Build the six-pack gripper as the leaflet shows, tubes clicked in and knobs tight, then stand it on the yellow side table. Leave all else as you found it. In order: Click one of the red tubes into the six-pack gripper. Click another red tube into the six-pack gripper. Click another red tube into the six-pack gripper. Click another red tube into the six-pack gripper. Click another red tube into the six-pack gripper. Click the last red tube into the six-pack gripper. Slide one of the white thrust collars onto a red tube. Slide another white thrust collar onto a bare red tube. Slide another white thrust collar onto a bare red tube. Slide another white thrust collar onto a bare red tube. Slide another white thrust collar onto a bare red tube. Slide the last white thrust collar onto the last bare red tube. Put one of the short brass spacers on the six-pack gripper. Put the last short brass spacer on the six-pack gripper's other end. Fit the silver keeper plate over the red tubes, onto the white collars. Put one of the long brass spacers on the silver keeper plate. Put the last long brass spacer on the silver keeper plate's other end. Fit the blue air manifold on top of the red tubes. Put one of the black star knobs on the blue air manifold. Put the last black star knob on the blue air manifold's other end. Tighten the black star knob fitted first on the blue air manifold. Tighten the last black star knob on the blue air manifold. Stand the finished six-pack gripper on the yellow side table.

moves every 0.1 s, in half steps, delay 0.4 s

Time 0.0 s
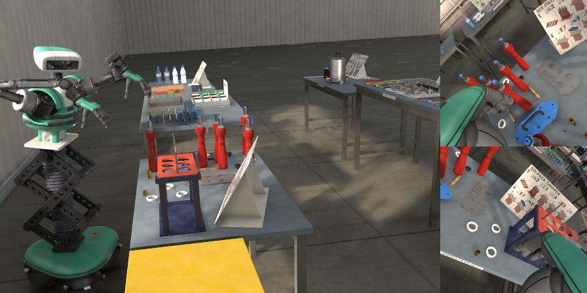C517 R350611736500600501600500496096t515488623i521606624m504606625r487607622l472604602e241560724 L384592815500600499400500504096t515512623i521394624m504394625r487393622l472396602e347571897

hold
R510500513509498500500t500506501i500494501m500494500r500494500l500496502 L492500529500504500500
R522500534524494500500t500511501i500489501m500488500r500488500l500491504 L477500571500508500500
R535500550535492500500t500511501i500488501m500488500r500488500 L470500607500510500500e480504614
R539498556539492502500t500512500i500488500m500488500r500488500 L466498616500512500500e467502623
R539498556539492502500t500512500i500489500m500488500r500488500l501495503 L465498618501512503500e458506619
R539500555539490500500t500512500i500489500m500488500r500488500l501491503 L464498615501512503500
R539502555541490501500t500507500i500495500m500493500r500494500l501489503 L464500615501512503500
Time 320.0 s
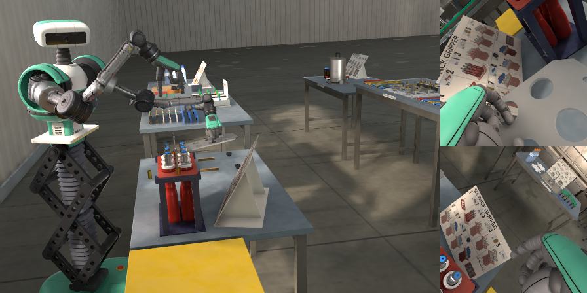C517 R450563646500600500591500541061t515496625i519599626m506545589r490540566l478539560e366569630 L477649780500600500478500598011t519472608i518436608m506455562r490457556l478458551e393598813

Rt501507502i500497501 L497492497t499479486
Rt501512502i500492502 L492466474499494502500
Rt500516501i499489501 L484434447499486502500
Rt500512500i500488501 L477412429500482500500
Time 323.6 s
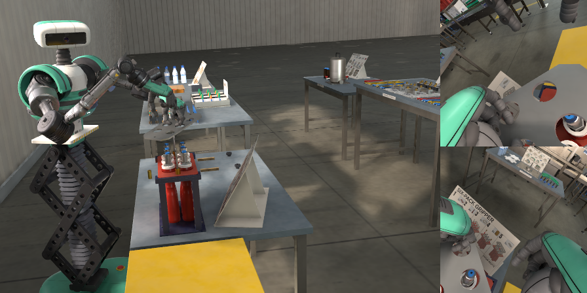C517 R441584643506597525599491510033t515514624i515580625m507543574r490540567l479539560e343587621 L447601676499600500415500553011t517471608i517436609m506455562r490457556l478458551e401576767

R444526484526528501500
R459544489526528501500
R472558490524528500500
R484572493526530501500
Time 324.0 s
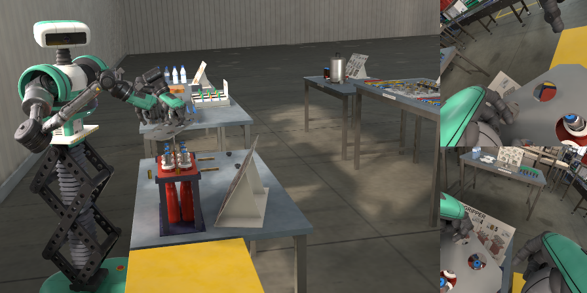C517 R429588639514591539599490488033t515514624i515580625m507543574r490540567l479539560e324592618 L447601676499600500415500553011t517471608i517436609m506455562r490457556l478458551e401576767

R491580496526530501500
R496584500525528498500
R497582501523528497500
R497554501516520498500
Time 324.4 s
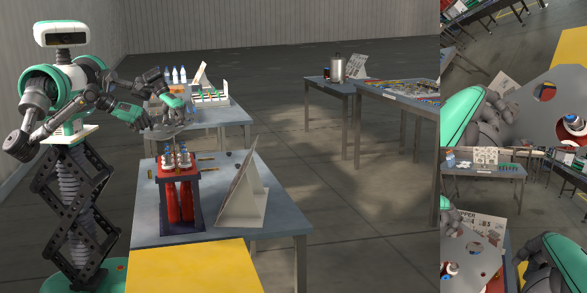C517 R421597637524583551594493467033t515514624i515580625m507543574r490540567l479539560e313604625 L447602676499600500415499553011t517471608i517436609m506455562r490457556l478458551e401576767

R497524501
R500502500
hold
hold
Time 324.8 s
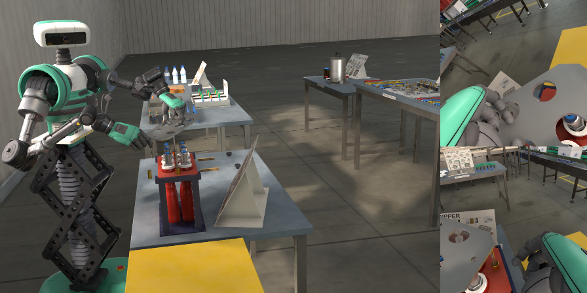C517 R421613637536573559585500448033t515514624i515580625m507543574r490540567l479539560e306614636 L447601676499600500415500553011t517471608i517436609m506455562r490457556l478458551e401576767

L498520504491500505500e504512521
L496544505483502508500e506524536
L497560507482502512500e502538540
L498558505483502510500e497540531
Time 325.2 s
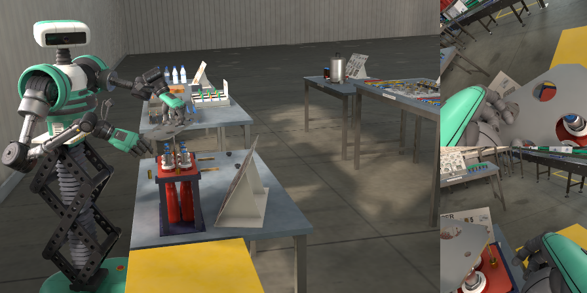C517 R421614636537572559585500447033t515514624i515580625m507543574r490540567l479539560e306615636 L447601676499600500415500553011t517471608i517436609m506455562r490457556l478458551e401576767

L498556504488502508500
L497550501
L497540501
L499530502
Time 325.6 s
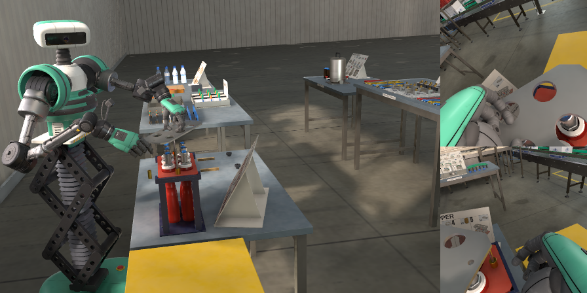C517 R421614637537572559585500447033t515514624i515580625m507543574r490540567l479539560e306615636 L446610676494599490416500554011t517471608i517436609m506455562r490457556l478458551e401583774

L499520502
L500516500
L500508500
hold
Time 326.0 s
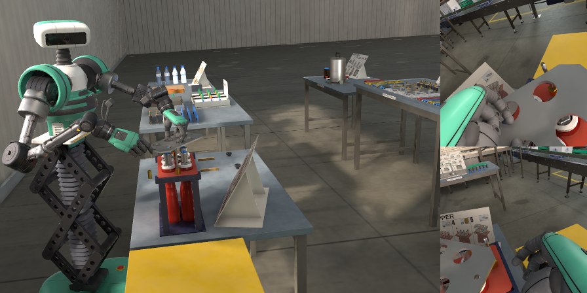C517 R421614636537572559585500447033t515514624i515580625m507543574r490540567l479539560e306615636 L446620676492599487416500555011t517471608i517436609m506455562r490457556l478458551e400587775

hold
Lt501489495i502512494
Lt500500501i500501500
L500498500t500501500i500499500
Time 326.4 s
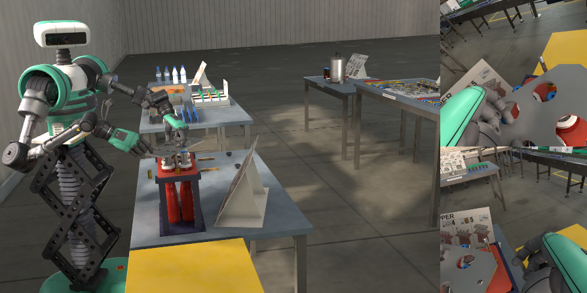C517 R421614637537572559585500447033t515514624i515580625m507543574r490540567l479539560e306615636 L446623676492599487416501555011t517471608i517436609m506455562r490457556l478458551e400588775

Lt500502500i500498500
Lt500503500i500497500
L499498502t500503500i500497500
L499484502t499508500i499492499m500501504r500502504l501502502
L500464500t498509499i499490499m500502507l500501503
L500432500t499507499i499492499m500501508r500502507l501502505
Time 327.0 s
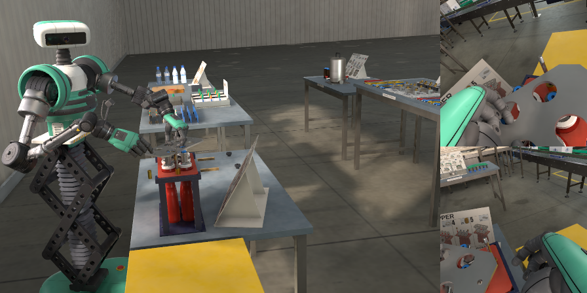C517 R421614637537572559585500447033t515514624i515580625m507543574r490540567l479539560e306615636 L446623676492599487416500555014t517474608i517434609m506455562r490457556l478458551e400588775

L498414499t500503499m500501507l500501503
L498432499m500500505
Lr500500502l500500502
Li500501500m500500502r500500502
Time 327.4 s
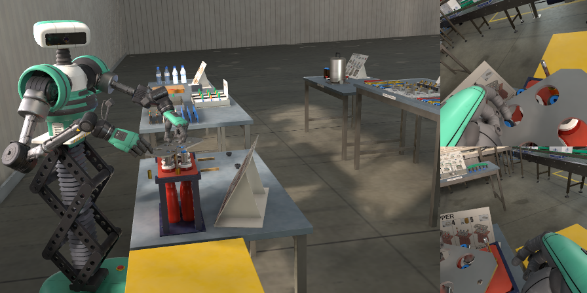C517 R421614637537572559585500447033t515514624i515580625m507543574r490540567l479539560e306615636 L446617676492599487416500555027t516483607i516424608m506457569r490459560l478459554e401586775

Lr500500502
Lr500500502l501500502
Lt500500501i500499502
Lt501504508i498493510
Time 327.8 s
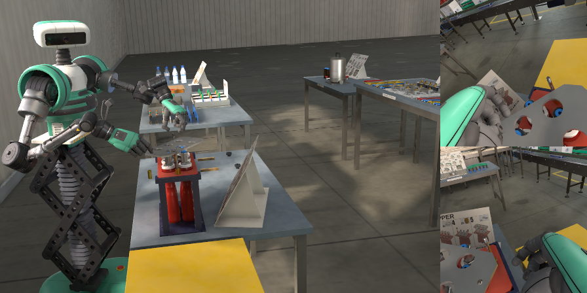C517 R421614637537572559585500447033t515514624i515580625m507543574r490540567l479539560e306615636 L446608676492599487416501555028t516483607i516423608m506457574r490459564l478460557e402582774

Lt501514515i498482516
Lt498523515i499477513
Lt499524508i501482506l500501501
Lt499515502
Lt500506500i501495499
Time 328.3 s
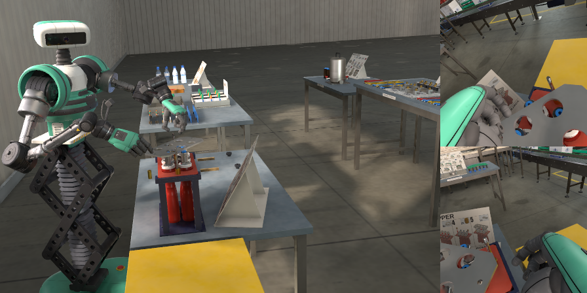C517 R421614637537572559585500447033t515514624i515580625m507543574r490540567l479539560e306615636 L446608676492599487416500555032t517485611i515419615m506457574r490459566l479460559e402582774

Lt499503499
hold
Lt500501500
hold
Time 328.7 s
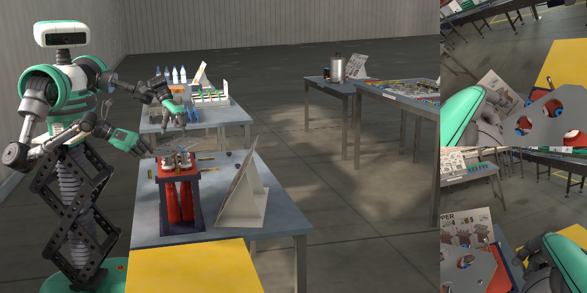C517 R421614637537572559585500447033t515514624i515580625m507543574r490540567l479539560e306615636 L446608676492599487416500555069t516511623i515397624m506457574r490459566l478461560e402582774

hold
L521490531488500508500t500493502i500510502
L542484564478500514500t500488501i500515502e508514567
L557484589471498520500t500486501i500517501e507520584
L555488588470498519500i500513500
